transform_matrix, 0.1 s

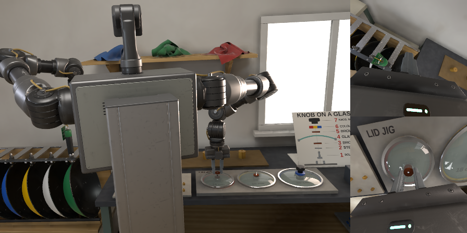R 353 -396 871, 0 0 -100, -20 -98 0, 25. L 632 201 1168, 70 1 -71, 1 -100 0, 0. Base. Camera -861 87 1497, 94 -22 -26, -24 -97 -5
right matrix: 0.979 -0.204 -0.002 0.353 -0.204 -0.979 -0.002 -0.396 -0.002 0.002 -1.000 0.871; gripper: 0.025
left matrix: 0.711 0.006 0.703 0.632 0.002 -1.000 0.007 0.201 0.703 -0.004 -0.711 1.168; gripper: 0.000
base: 0.000 0.000 0.000

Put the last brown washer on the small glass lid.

right matrix: 0.979 -0.203 -0.003 0.353 -0.203 -0.979 -0.002 -0.396 -0.002 0.003 -1.000 0.865; gripper: 0.021
